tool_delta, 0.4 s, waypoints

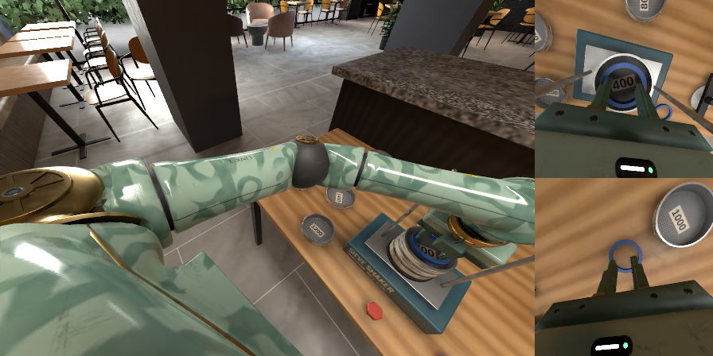R 698 498 -25, 24 97 9, 39 -1 -92, 24. L 378 406 158, 21 97 14, 58 -1 -82, 40. Base. Camera 576, 0 74 67, 100 0 0

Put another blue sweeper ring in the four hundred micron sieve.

R500500500 L496500517500500500504 B500500500
